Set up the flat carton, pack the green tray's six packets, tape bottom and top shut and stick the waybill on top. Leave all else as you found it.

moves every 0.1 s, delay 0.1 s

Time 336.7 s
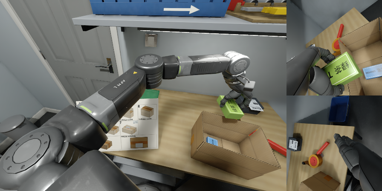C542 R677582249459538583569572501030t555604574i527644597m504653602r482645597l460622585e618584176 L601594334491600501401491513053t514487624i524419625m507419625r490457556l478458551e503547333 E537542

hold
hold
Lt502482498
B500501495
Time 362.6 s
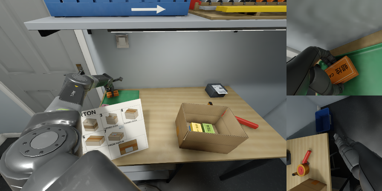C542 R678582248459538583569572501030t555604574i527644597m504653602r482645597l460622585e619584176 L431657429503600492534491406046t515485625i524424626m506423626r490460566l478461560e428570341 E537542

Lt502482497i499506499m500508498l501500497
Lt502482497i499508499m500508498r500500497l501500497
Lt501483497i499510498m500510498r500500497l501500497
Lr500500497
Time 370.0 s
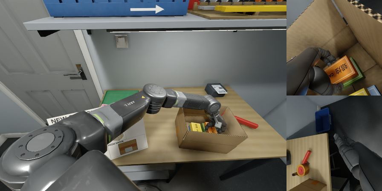C542 R677582249459538583569572501030t555604574i527644597m504653602r482645597l460622585e618584176 L601646333491600501401491513043t514482624i523424626m506424625r490457556l478458551e507574328 E537542

Lt500491499i500505499m500505499
L498499500t501500500i500501500m500501500
Lt500501500i500499500m500499500
Lt500501500i500498500m500498500
Lt500501500i500497500m500497500
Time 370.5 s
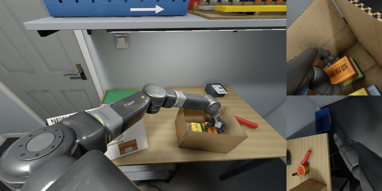C542 R677582249459538583569572501030t555604574i527644597m504653602r482645597l460622585e618584176 L601646333491600501401491513047t515485624i524423626m506423626r490457556l478458551e507574328 E537542

Lt500502500i500497500m500497500
Lt500505500i500495500m500496500r500501504l500501503
Lt500504500
Lt500502500i500498500r500502507l501502505
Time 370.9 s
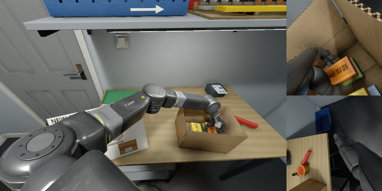C542 R677582249459538583569572501030t555604574i527644597m504653602r482645597l460622585e618584176 L601646333492600501401491513052t515487624i524420626m506420626r490458556l478458551e507574328 E537542

Lr500501504l501501502
L498491500r500500502l501502504
L498479500r500500502l501501504
L498464501r500501503
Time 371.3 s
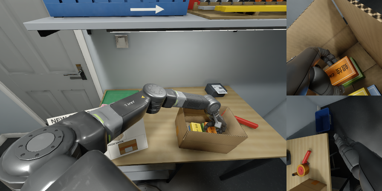C542 R677582249459538583569572501030t555604574i527644597m504653602r482645597l460622585e618584176 L601644334491600501401491513056t514489624i524418626m506418626r490459562l479461557e506572329 E537542

L498453500e497470510
L499444500r500500502l500500501
L499439500
L498439500
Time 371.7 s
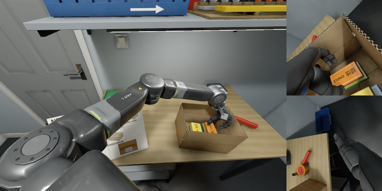C542 R677582249459538583569572501030t555604574i527644597m504653602r482645597l460622585e618584176 L601626334492600501401492513056t514489624i524418626m506418626r490460565l479461560e504560333 E537542

L496440501
Re500500501 L486451506e489472507
L472467514e476480515
L458484524e463490520
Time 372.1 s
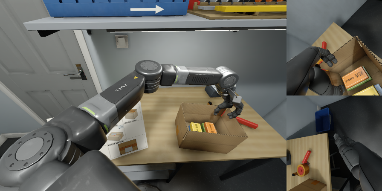C542 R677582249459538583569572501030t555604574i527644597m504653602r482645597l460622585e618585176 L599607334492600501401492513056t514489624i524418626m506418626r490460566l479461560e501552335 E537542

L449494528e455496522
L446497531e452500521
L445498530499500501500e453501516
L445499530e452503513
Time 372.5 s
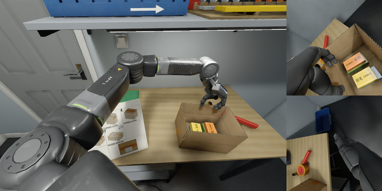C542 R677582249459538583569572501030t555604574i527644597m504653602r482645597l460622585e619585176 L579603346492600501401492513056t514489624i524418626m506418626r490460566l479461560e479549345 E537542

L446499529e453503510
L446501528498501500500e453504507
L444503528
L444507525498500500500
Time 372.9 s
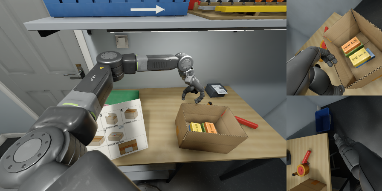C542 R678582248459538583569572501030t555604574i527644597m504653602r482645597l460622585e619585176 L558603358492600500401492513056t514489624i524418626m506418626r490460566l479461560e460551348 E537542

L443511523498500501500
L444514520497501501500
L444515519497501501500e459507494
L443515519497500501500e462505493
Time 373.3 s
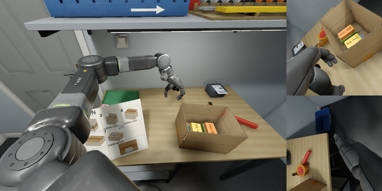C542 R678582248459538583569572501030t555604574i527644597m504653602r482645597l460622585e619585176 L536608366491600497401492514056t514489624i524418626m506418626r490460566l479461560e443555347 E537542

L443515519497500501500e463505491
L442516518497500501500
L442516518497501501500
L443515519497501500500
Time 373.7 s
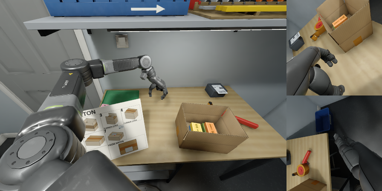C542 R678581248459538583569572501030t555604574i527644597m504653602r482645597l460622585e619584176 L514614374490599493401491515056t514489624i524418626m506418626r490460566l479461560e428557343 E537542

L443516519497501500500
L443516518497500501500e479504490
L442515516497500501500e480501490
L442514513m500499500e481500491
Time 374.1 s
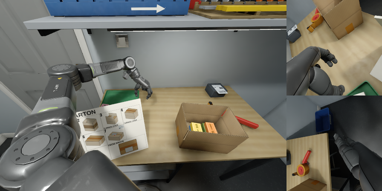C542 R678582248459538583569572501030t555604574i527644597m504653602r482645597l460622585e619584176 L495619380490599490402492516056t514489624i524418626m506418626r490460566l479461560e421559340 E537542

L442514509498500500500
L441512505t501501500i500499500
L440511502499500501500m500499500
L439511500t500502500i500498500m500499500
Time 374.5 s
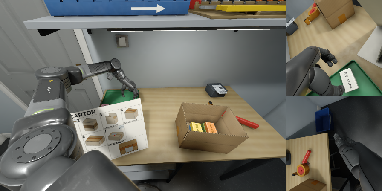C542 R678581248459538583569572501030t555604574i527644597m504653602r482645597l460622585e619584176 L469625384490599487402492516057t515489624i524417626m506417626r490460566l479461560e411559333 E537542

L439510499
L439510499t500502500m500498500
L440511499499501500500i500499500
L440511499i500499500
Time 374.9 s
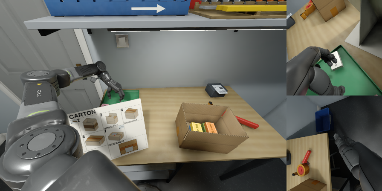C542 R678581248459538583569572501030t555604574i527644597m504653602r482645597l460622585e620584176 L445630384489599487402492516060t515491624i524416626m506416626r490460566l479461560e404559328 E537542

L439511499t500501500
L452508499i500499500
L475504499
hold
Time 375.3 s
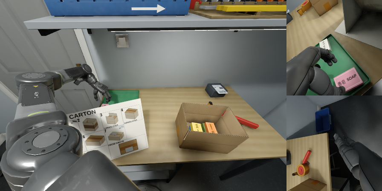C542 R678581248459538583569572501030t555604574i527644597m504653602r482645597l460622585e620584176 L424634383490598486402492517062t515492625i524415626m506415626r490460566l479461560e403560327 E537542

hold
hold
hold
hold
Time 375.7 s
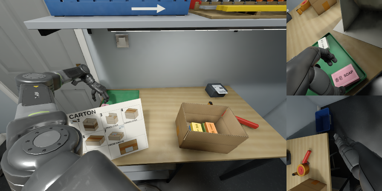C542 R678581248459538583569572501030t555604574i527644597m504653602r482645597l460622585e620584176 L424634383489598486402492517062t515492625i524415626m506415626r490460566l479461560e403560327 E537542

L502500500
hold
hold
hold
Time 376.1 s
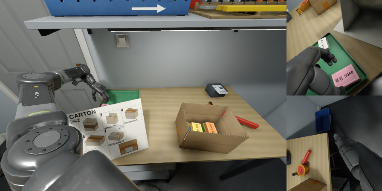C542 R678581248459538583569572501030t555604574i527644597m504653602r482645597l460622585e620584176 L424634383489598486402492517062t515492625i524415626m506415626r490460566l479461560e403560327 E537542

L501515499
L501531498e510509508
L501539498e514512510
L501536499
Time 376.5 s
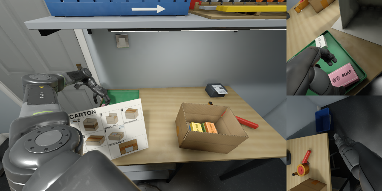C542 R678581248459538583569572501030t555604574i527644597m504653602r482645597l460622585e620585177 L424642383489598485402492517062t515492625i524415626m506415626r490460566l479461560e405562328 E537542

L501531499
L500526499
L500515500
hold
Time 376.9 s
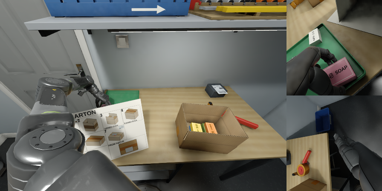C542 R678582248459538583569572501030t555604574i527644597m504653602r482645597l460622585e619585176 L425654383489598485402492517062t515492625i524415626m506415626r490460566l479461560e410568331 E537542

hold
L500499499t500497500i500502500m500503500
Lt500495500i500504500m500505500
Li500504500m500505500
Lt500496500i500505500m500505500
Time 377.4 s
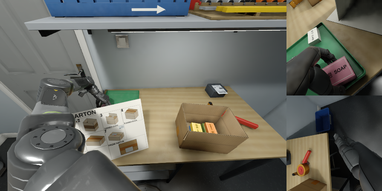C542 R678582248459538583569572501030t555604574i527644597m504653602r482645597l460622585e619585176 L425655383489598486402492517056t515489625i524417626m506418626r490460566l479461560e411569331 E537542

Lt500496500i500505500m500501500
Lt500501500i500505500
Lt500498500i500501500m500502500
Lt500491499i499504499m500506499r500500499l500500498
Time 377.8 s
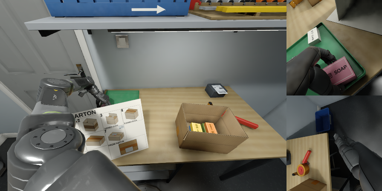C542 R678582248459538583569572501030t555604574i527644597m504653602r482645597l460622585e619585176 L425655383489598486402492517053t515488625i524421626m506420626r490460566l479461560e410569331 E537542

Lt501483498i499506499m500508498r500500497l501500497
Lt501482498i499508499m500508498
Lt502481497i500509499m500510498r500500497l501499497
Lr500500497
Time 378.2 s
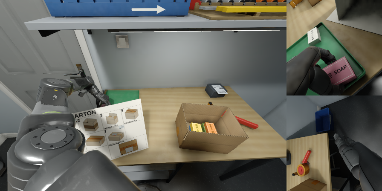C542 R678582248459538583569572501030t555604574i527644597m504653602r482645597l460622585e619585176 L425655383489598486402492517050t515486624i523421625m506421625r490460563l479461557e411569331 E537542

Lt501482497l500500498
Lr500500497l500500498
hold
Lr500499497l500499498
L499489500
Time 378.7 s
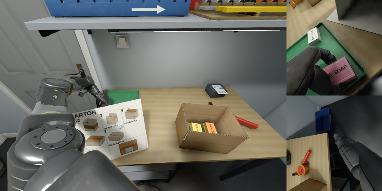C542 R678582248459538583569572501030t555604574i527644597m504653602r482645597l460622585e619585176 L425655383489598486402492517049t515486624i524421625m506421625r490460559l479460553e411569331 E537542

L499471500
L503458503r500499498l500499498
L513457507
L527466513499499500500
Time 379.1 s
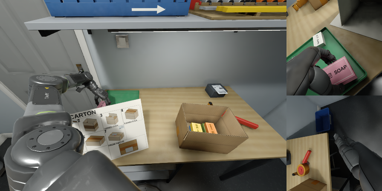C542 R678582248459538583569572501030t555604574i527644597m504653602r482645597l460622585e620585176 L425644384489598486402492517049t515486624i524421625m506421626r490459557l478459552e407564329 E537542

L542475521r499498499
L552481525
L555483528e537501524
L554483526
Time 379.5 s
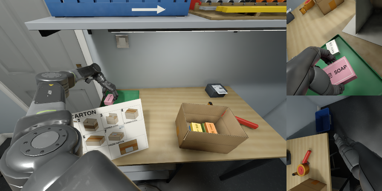C542 R678582248459538583569572501030t555604574i527644597m504653602r482645597l460622585e619585176 L444634393489598485402492516049t515486624i524421625m506421626r490457556l478459551e416563336 E537542

L553482523
L553482514501499500500
L550482504
L547480490
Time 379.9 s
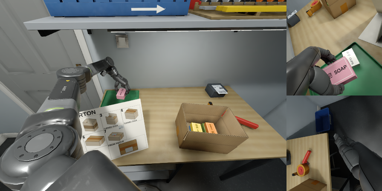C542 R678582248459538583569572501030t555604574i527644597m504653602r482645597l460622585e619584176 L465627399489598485402491515049t515486624i524421625m506421626r489457556l478459551e427562342 E537542

L545479477500500500500e488487495
L544478466e483486494
L543479462e485488494
L543479460e488491495
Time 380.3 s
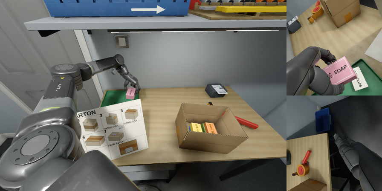C542 R678582248459538583569572501030t555604574i527644597m504653602r482645597l460622585e619585176 L483620388489598485402491515049t515486624i524421625m506421626r489457556l478459551e423558340 E537542

L542479460e492492496
L542478460e498494499
L543477461e504493502
L543479461e508492504
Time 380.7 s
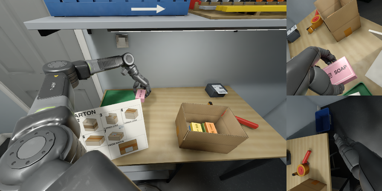C542 R678582248459538583569572501030t555604574i527644597m504653602r482645597l460622585e619585176 L498612375489598485402491515049t515486624i524421625m506421626r489457556l478459551e421555340 E537542

L543479460e511493505
L543478459e515491507
L544478460e520491508
L543479461e525490509
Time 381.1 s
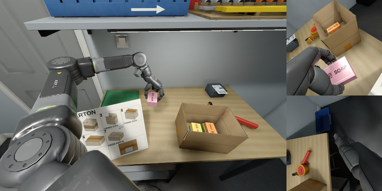C542 R678582248459538583569572501030t555604574i527644597m504653602r482645597l460622585e619585176 L517604357489598485402491515049t515486624i524421625m506421626r489457556l478459551e427551342 E537542

L543479461e528490509
L545482464e532489509
L547487469500499499500e539491509
L550494475e544493508
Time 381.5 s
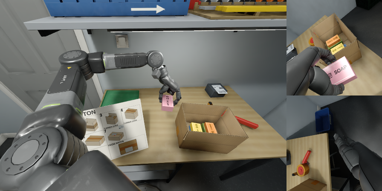C542 R678582248459538583569572501030t555604574i527644597m504653602r482645597l460622585e619585176 L533597345489598485402491515049t515486624i524421625m506421626r489457556l478459551e436548345 E537542

L553500481t502482497i499509499e550495506
L556505485
L558508488500500500500
L559509490
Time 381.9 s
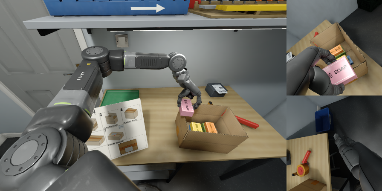C542 R678581248459538583569572501030t555604574i527644597m504653602r482645597l460622585e619584176 L554597337489598485401491515049t516486624i524421625m506421626r489457556l478459551e455545348 E537542

L559510490
L552515491e554507489
L539524493
L523535497
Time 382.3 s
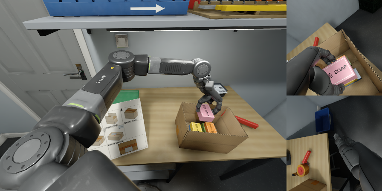C542 R678582248459538583569572501030t555604574i527644597m504653602r482645597l460622585e618584176 L578605333488598485402491515049t516486624i524421625m506421626r489457556l478459551e482550344 E537542

L508546500
L500552501
L497554501e505529496
L498549500e505524495
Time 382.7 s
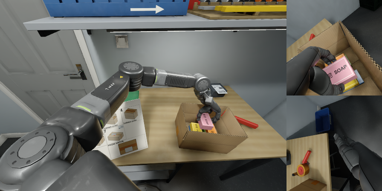C542 R677582249459538583569572501030t555604574i527644597m504653602r482645597l460622585e618585176 L581625333489598485402491515049t516486624i524421625m506421626r489457556l478459551e486561342 E537542

L498538500
L499529499
L499524500
L498517500
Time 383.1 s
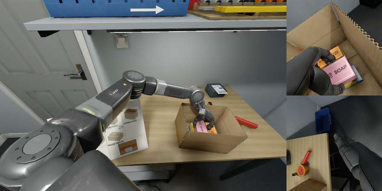C542 R678582249459538583569572501030t555604574i527644597m504653602r482645597l460622585e618585176 L581639333489598485401491515049t516486624i524421625m506422626r489457556l478459551e487569341 E537542

hold
hold
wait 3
L498498500
L497498500
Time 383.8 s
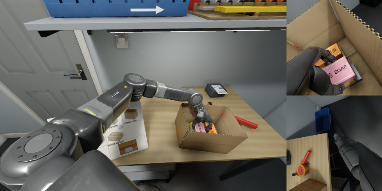C542 R678582249459538583569572501030t555604574i527644597m504653602r482645597l460622585e618585176 L581641333489598485401491515049t516486624i524421625m506422626r489457556l478459551e487570340 E537542

hold
Lt500482497
hold
hold
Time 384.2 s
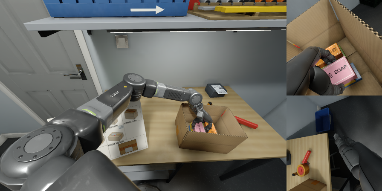C542 R678582249459538583569572501030t555604574i527644597m504653602r482645597l460622585e618585176 L580641333489598485401491515049t516486624i524421625m506421626r489457556l478459551e487570341 E537542

Lt500491499i499505500m500505499
Lt501500500i500500501m500501500
Lt501501500i500499500m500499500
Lt501501500i500498500m500498500
